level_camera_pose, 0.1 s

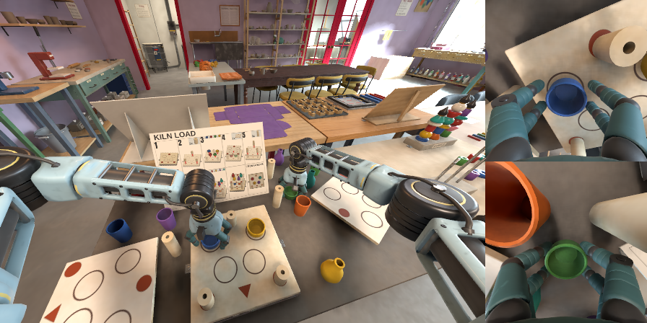R 199 529 440, 0 100 0, -96 0 27, 37, tips 19 -26 130, 19 27 131, -19 25 130, -19 -27 131. L -96 486 231, -1 100 0, 99 1 -11, 62, tips 19 39 131, 19 -39 131, -19 -39 131, -19 39 131. Base. Camera 550, 0 63 77, 100 0 0
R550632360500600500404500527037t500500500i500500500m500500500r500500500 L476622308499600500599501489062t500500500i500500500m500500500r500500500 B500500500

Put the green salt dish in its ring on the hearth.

R550629360500600500404500526022t500512497i500478493m500481494r500521493 L476619308499600500599501489062i500499500
